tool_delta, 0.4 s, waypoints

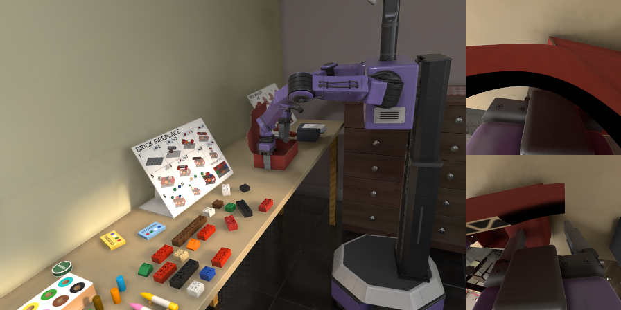R 216 534 1619, -10 97 -20, 42 23 88, 81. L 107 609 1410, -1 100 0, 44 1 90, 13. Base. Camera 624, -4 36 93, 99 10 0

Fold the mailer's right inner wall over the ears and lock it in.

R501493539484499500490 L500501507500499499490 B500500500
